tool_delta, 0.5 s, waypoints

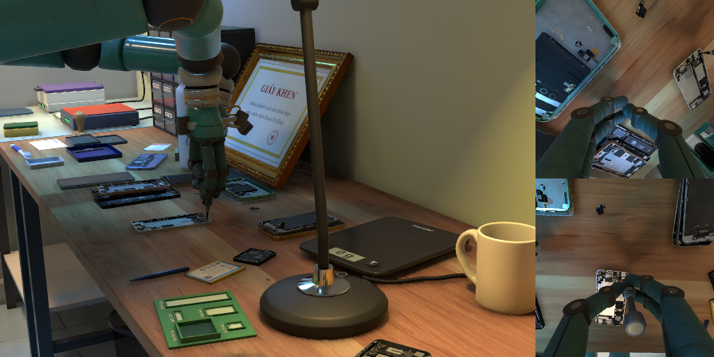R -113 329 1228, 1 100 0, 51 -1 -86, 4, tips 0 -10 145, 12 9 146, -12 13 146. L -137 353 1380, -20 95 -23, -34 -29 -90, 0, tips 0 6 145, 12 -4 146, -12 -3 146. Base. Camera 391, -1 25 97, 100 2 0

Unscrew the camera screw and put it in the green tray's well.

R500500502500500500496t500517491i500491496m500480491 L500500500t500498499i500502499m500502500 B500500500
